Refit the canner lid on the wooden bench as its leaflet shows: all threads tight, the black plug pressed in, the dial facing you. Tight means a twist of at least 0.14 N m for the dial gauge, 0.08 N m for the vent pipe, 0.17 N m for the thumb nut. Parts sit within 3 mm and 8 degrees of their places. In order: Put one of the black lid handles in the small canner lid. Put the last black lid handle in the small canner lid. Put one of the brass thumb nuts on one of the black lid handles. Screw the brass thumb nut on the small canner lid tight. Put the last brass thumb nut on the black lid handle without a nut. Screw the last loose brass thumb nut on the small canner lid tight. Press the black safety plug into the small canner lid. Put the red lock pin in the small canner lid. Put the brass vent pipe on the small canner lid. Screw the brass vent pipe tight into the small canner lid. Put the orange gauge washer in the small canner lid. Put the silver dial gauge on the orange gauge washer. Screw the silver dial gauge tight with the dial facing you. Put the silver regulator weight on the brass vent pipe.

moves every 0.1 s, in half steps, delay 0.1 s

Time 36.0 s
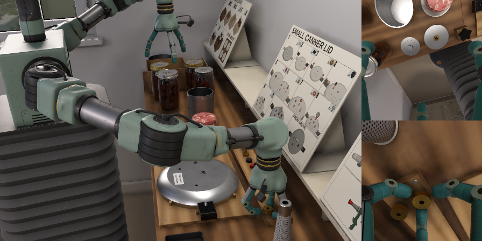C525 R549667453503600500440502580034t500475632i521512632m479512632e484592423 L484594595500600500528500404142t500582647i571459647m429459647e435548644

hold
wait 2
Rt500505500i496498500m504498500
hold
Rt500505500i496498500m504498500
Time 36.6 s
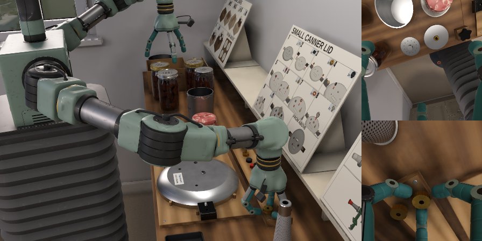C525 R549667453503600500440502580030t500478633i520511632m480511632e484592423 L484594595500600500528500404142t500582647i571459647m429459647e435548644

Rt500503500i496498500m504498500
R492490501t500503500i496498500m504498500
R486476502t500503500i496498500m504498500
R468460500500498498500t500499499i499499499m501499499
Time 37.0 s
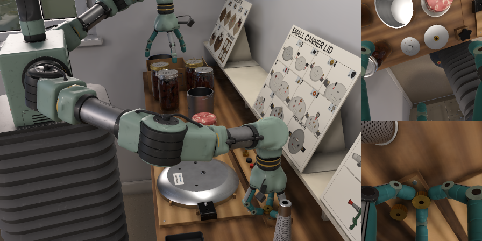C525 R548666453503600500440502580022t500481633i516509633m484509633e484592423 L484594595500600500528500404142t500582647i571459647m429459647e435548644

R443444496500494498500t500501498i496498497m504498497
R425442494500470500500t500503497i494496495m506496495
R419448497498430502500i494497496m506497496
R428460502496390502500t500505498i494497497
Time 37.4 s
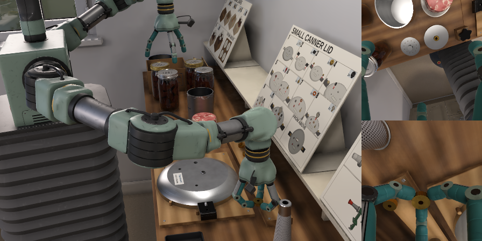C525 R540659452504600500434503575020t500481632i515508632m485508632e479588416 L484594595500600500528500404142t500582647i571459647m429459647e435548644

R440474507494364503500
R453484507494354503500t500504498
R459488509494350505500
R463490508496348504500
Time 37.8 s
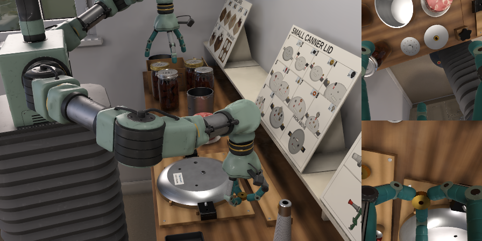C525 R531655452503600500401503512020t500482632i515509632m485509632e474584410 L484594595500600500528500404142t500582647i571459647m429459647e435548644

R463490508496348504500
R463490508498348504500
R463490508498350504500
R463492508498350504500e496480496 Le504502498
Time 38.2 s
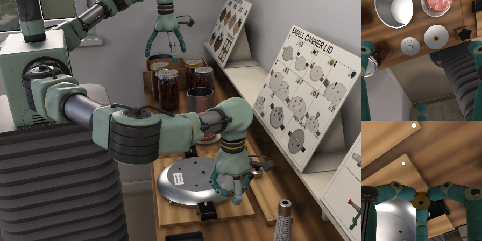C525 R525654454501600499426500433020t500482632i515509632m485509632e473582408 L484594595500600500528500404142t500582647i571459647m429459647e435548644

R463492508498350504500
R463492510498348504500
R463490508498348504500
R463490508498348504500
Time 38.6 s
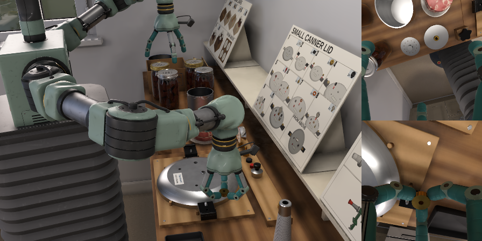C525 R519653455499600498500498400020t500482632i515509632m485509632e471579407 L484594595500600500528500404142t500582647i571459647m429459647e435548644

R463490508500348504500
R463492508501350506500
R463492508501350506500
R465492508501358506500e500482502
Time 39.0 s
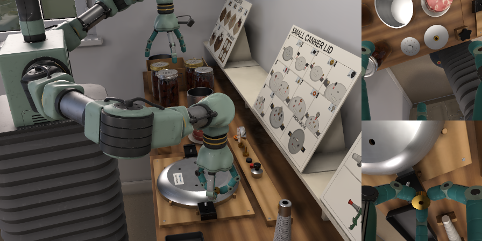C525 R514652456499600498575499434020t500482632i515509632m485509632e469577405 L484594595500600500528500404142t500582647i571459647m429459647e435548644

R467494508500372504500
R473502507500398504500
R481512506500428502500
R488514503500456502500i494496496m505496497
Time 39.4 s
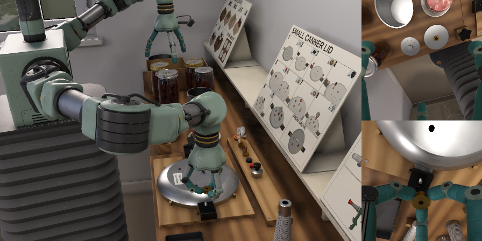C525 R509652457498600497600501492020t500482632i515509632m485509632e468574405 L484594595500600500528500404142t500582647i571459647m429459647e435548644

R494510503
hold
hold
hold
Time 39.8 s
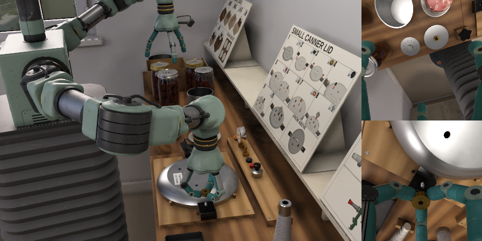C525 R508654457498600497599502511020t500482632i515508632m485508632e469575405 L484594595500600500528500404142t500582647i571459647m429459647e435548644

R496498500
R496502502502500500500
R496506502
R498508504504500500500
R498510504
R498510502
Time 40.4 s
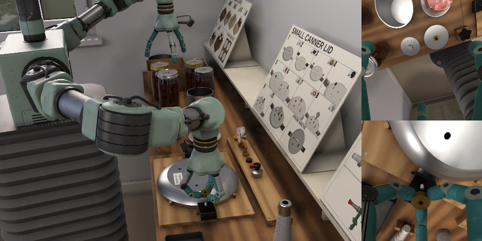C525 R508655457498600498599502511020t500482632i515508632m485508632e469575405 L484594595500600500528500404142t500582647i571459647m429459647e435548644

R496510502
R496510500
R496512500
R498512500
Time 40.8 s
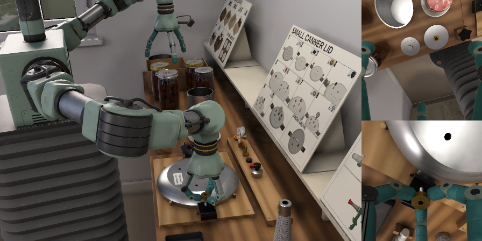C525 R508658458498600499599502511020t500482632i515508632m485508632e469576405 L484594595500600500528500404142t500582647i571459647m429459647e435548644

R498510502
R498510502
R498510502
R496510500
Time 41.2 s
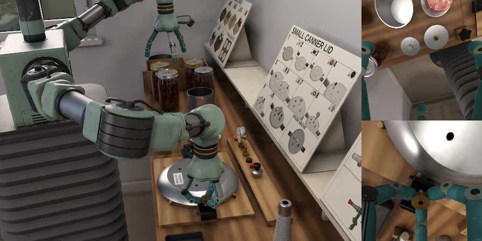C525 R508660458498600499599502511020t500482632i515508632m485508632e469577405 L484594595500600500528500404142t500582647i571459647m429459647e435548644

R496510500
hold
hold
R498496500
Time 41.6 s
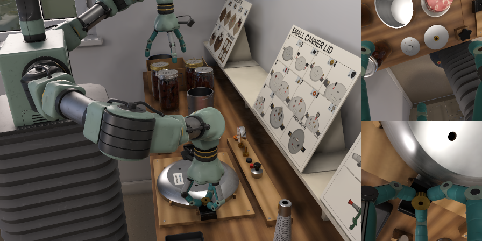C525 R508662458498600498599502511019t500482632i515508631m485508631e469578405 L484594595500600500528500404142t500582647i571459647m429459647e435548644

hold
hold
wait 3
R496498502500548498500
R496498502500596498500
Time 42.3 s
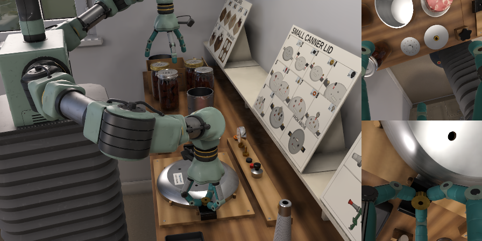C525 R508662457498600498599502511020t500482632i515508631m485508631e470578405 L484594595500600500528500404142t500582647i571459647m429459647e435548644

R496498500500638496500
R496498500498650498500
R494498503498654498500
R494498503498656498500
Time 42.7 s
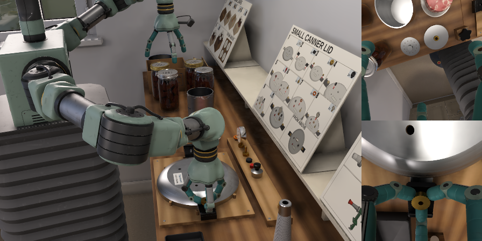C525 R508662457499600499588501452020t500482632i515508632m485509632e469580404 L484594595500600500528500404142t500582647i571459647m429459647e435548644

R494498503500656496500
R496498502500656496500e500510500
R496498502500656498500
R496498504500656498500
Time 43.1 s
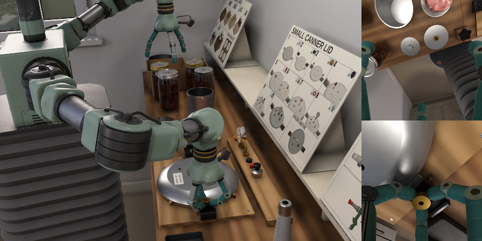C525 R508662457499600499520500402020t500482631i515508632m485509632e467582404 L484594595500600500528500404142t500582647i571459647m429459647e435548644

R496498504500656498500
R498498504500656498500
R498498504500656500500i494497497m504495498
R498498504500656500500
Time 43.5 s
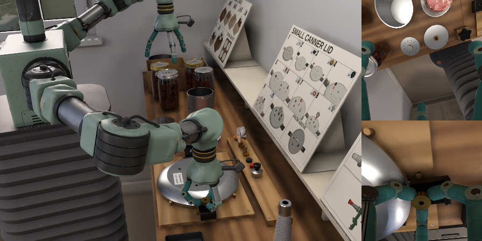C525 R508662457500600500438500421020t500482631i516508632m485509632e467584403 L484594595500600500528500404142t500582647i571459647m429459647e435548644

R498498502500656500500e505510506
R498498502500656500500
R498498502500656500500
R498498502500656500500
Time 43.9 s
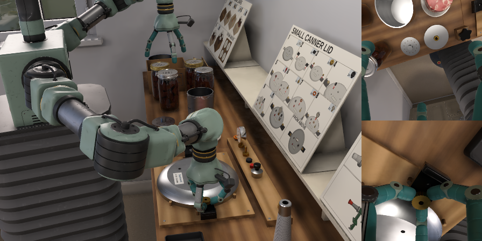C525 R508662458500600500400500497020t500482632i516508632m485509632e466586403 L484594595500600500528500404142t500582647i571459647m429459647e435548644

R500498502500656500500
R500498500498656500500
R500498500500656500500
R500498500500656500500e502512504
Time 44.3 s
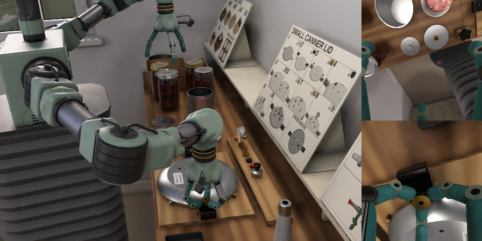C525 R508662458500600501433499574020t500482632i516508632m485509632e466588403 L484594595500600500528500404142t500582647i571459647m429459647e435548644

R500498500500656500500
R500498500500656500500
R498500498500656500500
R498498498500648500500
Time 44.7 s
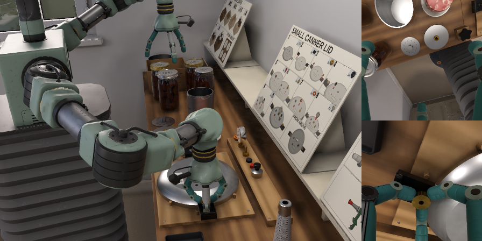C525 R508662458500600500513500599020t500482632i516508632m485509632e465590403 L484594595500600500528500404142t500582647i571459647m429459647e435548644

R498498498500606500500m504495497
R498498498500560500500
hold
hold
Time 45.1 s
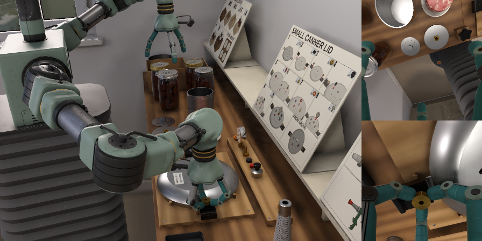C525 R508662458501600500572500570020t500482632i516508632m485508632e465592403 L484594595500600500528500404142t500582647i571459647m429459647e435548644

hold
hold
R498500498500494500500t500502499i496499498m502497498
R498498498500482500500t500500501i499500500m501500500e506490503
R496498498500442500500t500498500i501501500m499501500
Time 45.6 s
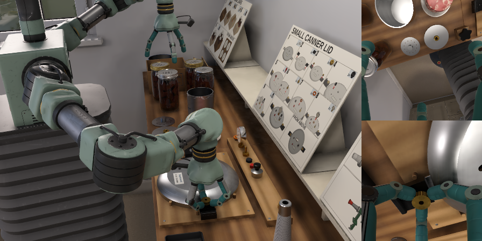C525 R508662458501600500574499568020t500482632i516508632m485508632e465592403 L484594595500600500528500404142t500582647i571459647m429459647e435548644

R496498498500398500500t500497500i503501500m497501500
R496500500500362500500t500496500i503501500m496502500
R498498502500348500500t500497500
R498498502500344500500i502501500
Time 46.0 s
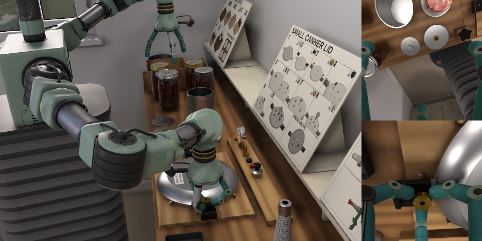C525 R508662458500600500537499593026t500479632i518510632m482510632e465590402 L484594595500600500528500404142t500582647i571459647m429459647e435548644

R498498502500342500500
R498500500500342500500
R498500500500342500500
R498498500500342500500e509486505
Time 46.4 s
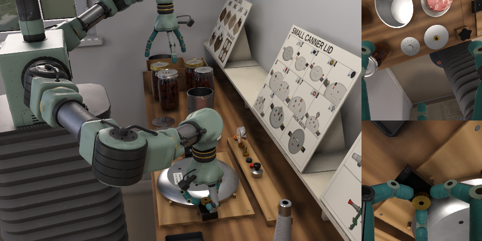C525 R508662458500600500453500588029t500478631i520511632m481511632e466589403 L484594595500600500528500404142t500582647i571459647m429459647e435548644

R498498500500342500500t500498501
R498496502500342500500t500499500
R496496502500342500500i500501500
R496496502500342500500m499501500
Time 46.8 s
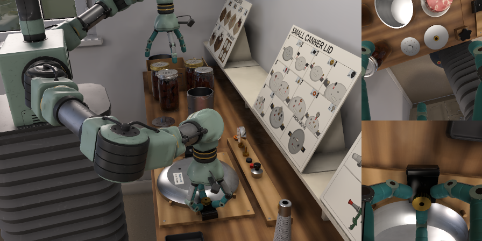C525 R508662458500600500402500520030t500477632i520511632m481511632e466587403 L484594595500600500528500404142t500582647i571459647m429459647e435548644

R496496500500342500500t500500501
R498494500500342500500e509484505
R498496500500342500500
R498496500502342500500i502500501
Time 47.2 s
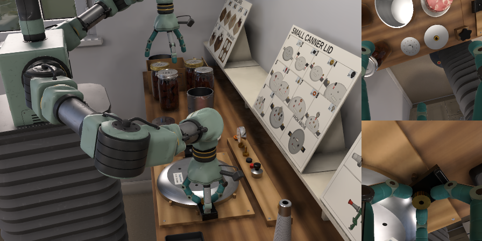C525 R508662458499600500422499437030t500476633i519512632m480512632e467585403 L484594595500600500528500404142t500582647i571459647m429459647e435548644

R498496500502342500500
R498494500500344500500
R498492502500344500500
R496494502500342500500e511480505
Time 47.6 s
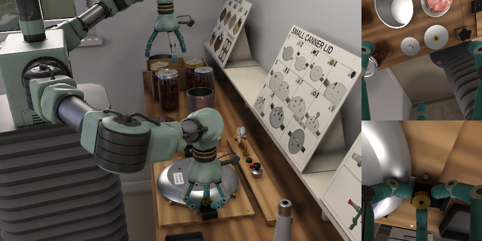C525 R508662458500600500499500400031t500476633i520512632m480512632e467583403 L484594595500600500528500404142t500582647i571459647m429459647e435548644

R496494502500342500500
R498494500500342500500
R498494500500342500500
R498494500500342500500
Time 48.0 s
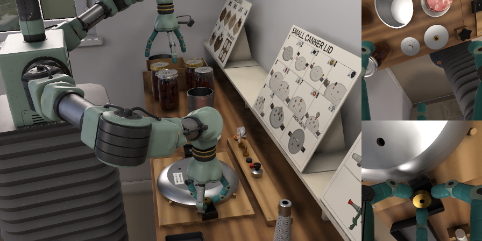C525 R508661458500600500577500436031t500476633i521512632m480512632e468580404 L484594595500600500528500404142t500582647i571459647m429459647e435548644

R498494500500350500500
R498496502500392500500
R496496502500440500500
hold
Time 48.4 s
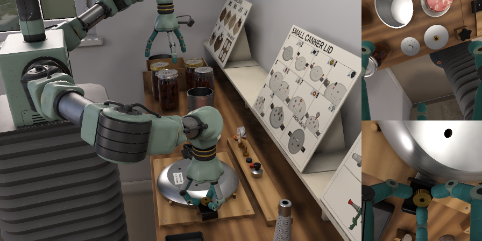C525 R508661458500600500599500513031t500476633i521512632m480512632e468578404 L484594595500600500528500404142t500582647i571459647m429459647e435548644

hold
hold
hold
Rt500505500i496498500m504498500
hold
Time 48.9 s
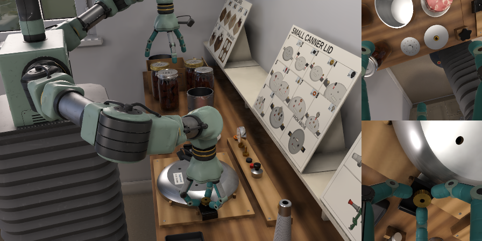C525 R508661458500600500598500522031t500477633i521512633m480512632e468578404 L484594595500600500528500404142t500582647i571459647m429459647e435548644

Rt500505500i496498500
Rt500504500i496498500m504498500
Rt500499500i496497500m504498501
Rt500499499i499500499m500499500
Rt500503498i495497497m504497497
Rt500507495i491495493m509495493
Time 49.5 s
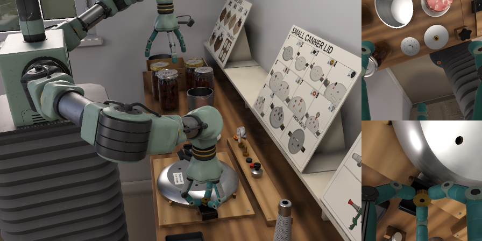C525 R508660458500600500598500522022t500481633i516509633m484509633e468578404 L484594595500600500528500404142t500582647i571459647m429459647e435548644

Rt500510494i487493491m512493491
Rt500508495
R498496500500524500500m511494493
R498496500500568500500
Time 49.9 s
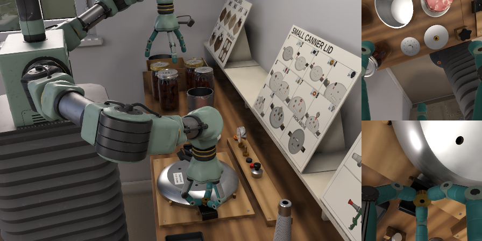C525 R508661458500600500598500522019t500483631i515508632m485508631e468578404 L484594595500600500528500404142t500582647i571459647m429459647e435548644

R498496500500610500500
R498496500500636500500e502508502
R498496500500644500500
R498496500500648500500
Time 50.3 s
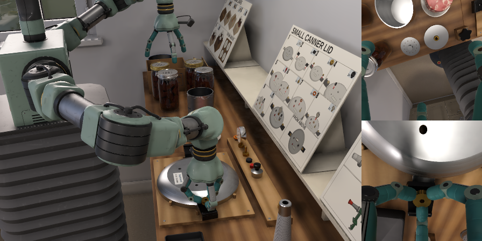C525 R508661458500600500594500465018t500483631i516507632m486509631e468580404 L484594595500600500528500404142t500582647i571459647m429459647e435548644

R498496500500648498500
R498496500498648498500i487496492m510493493
R498496500498646500500
R498496500500648500500
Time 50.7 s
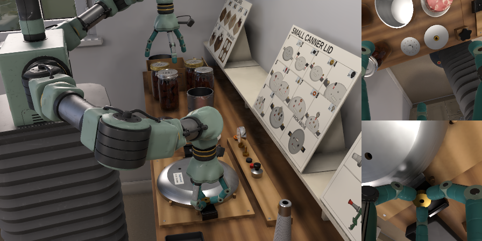C525 R508661458500600500538500408018t500483632i515507632m486509631e467581404 L484594595500600500528500404142t500582647i571459647m429459647e435548644

R498496500500648500500e502510502
R496496500500648500500
R496496500500646500500
R496496500500646500500
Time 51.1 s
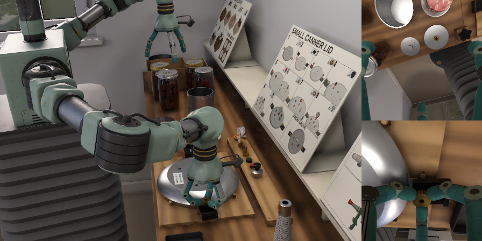C525 R508661458499600500458500409018t500483631i515508632m485509632e467583403 L484594595500600500528500404142t500582647i571459647m429459647e435548644

R496496500500648500500
R496496500500648500500i488497493e500508500
R496496500498648500500
R496496502498648500500
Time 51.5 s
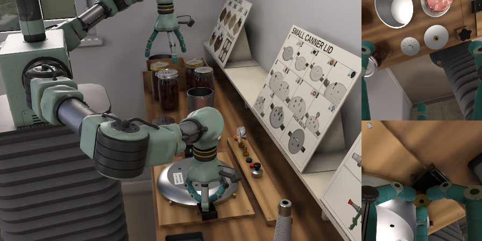C525 R508661458499600501405500469018t500483631i515508632m485509632e466585403 L484594595500600500528500404142t500582647i571459647m429459647e435548644

R498496502498648500500
R498496502500648500500
R498496502500646498500
R498496502500646498500e500506500
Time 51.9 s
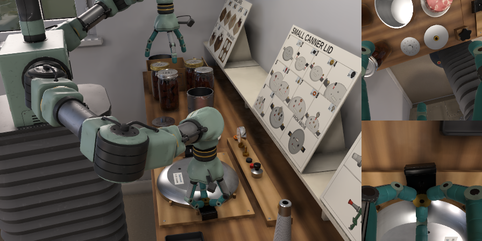C525 R508661458499600500413499549018t500483631i515508632m485509632e466587403 L484594595500600500528500404142t500582647i571459647m429459647e435548644

R498496502500646500500
R498496502500648500500
R498496502500648500500
R498496502500648500500
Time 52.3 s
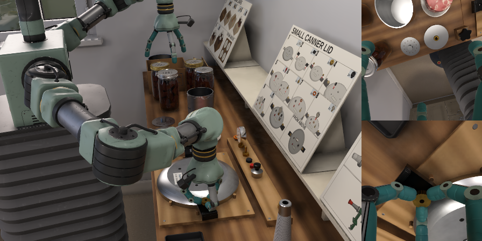C525 R508661458500600501466499594018t500483631i515508632m485509632e466588403 L484594595500600500528500404142t500582647i571459647m429459647e435548644

R498496502500648500500
R498496500500648500500
R498496500500622500500
R498496500500578500500
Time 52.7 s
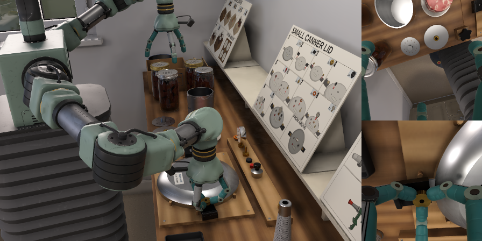C525 R508661458500600500555500584018t500483631i515508632m485509632e465591402 L484594595500600500528500404142t500582647i571459647m429459647e435548644

R498496500500536500500i487497492
hold
hold
hold
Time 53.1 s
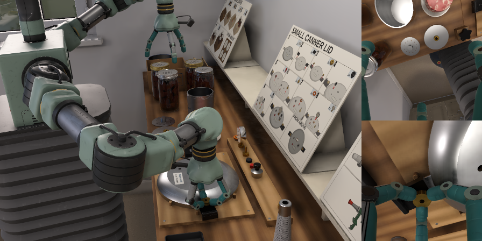C525 R508661458500600500573500568018t500483631i515509632m485509632e465592402 L484594595500600500528500404142t500582647i571459647m429459647e435548644

R498496500500496500500t500506497i490497495m508495495
R498496500500484500500t500502499i496499498m503498498
R498496500500442500500t500499500i501500500m499500500
R498498500500398500500t500498500i502501500m499501500e509488505
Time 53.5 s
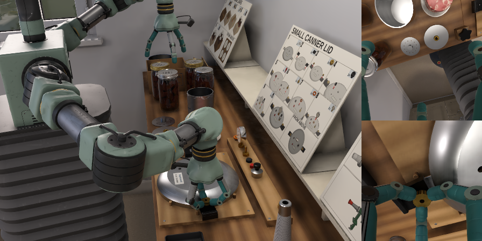C525 R508661458500600500570500571020t500482632i515509632m484509632e465592402 L484594595500600500528500404142t500582647i571459647m429459647e435548644

R498498502500362500500t500497500i503501500m498502500
R496498502500348500500t500496500i503501500m498502500
R496496502500344500500m498502500
R496496500500342500500
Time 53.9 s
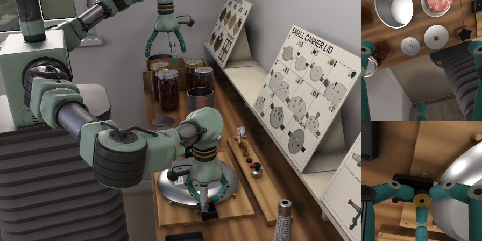C525 R508661458500600500506500600027t500478632i518510632m482510632e465590403 L484594595500600500528500404142t500582647i571459647m429459647e435548644

R498496500500342500500i501501500
R498498500500342500500i501501500m499501500
R498498502500344500500e511484507
R496496502500344498500
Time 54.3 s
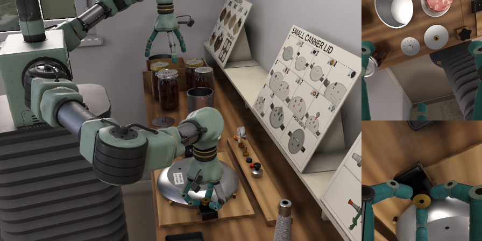C525 R508661458499600500427499568030t500477632i520511633m480511632e466588403 L484594595500600500528500404142t500582647i571459647m429459647e435548644

R496496502500342498500
R496496500500342498500
R498496500500342500500
R498496500500342500500t500499501
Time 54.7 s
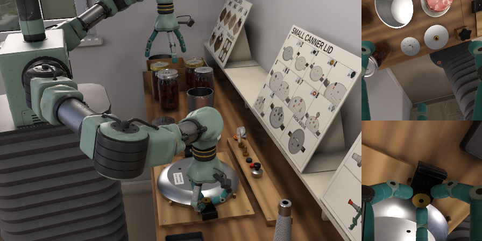C525 R508661458500600500401500487030t500477632i520512633m480512632e466586403 L484594595500600500528500404142t500582647i571459647m429459647e435548644

R498496502500342500500
R498498502500342500500e511484507
R498498502500342500500
R498496500500342500500
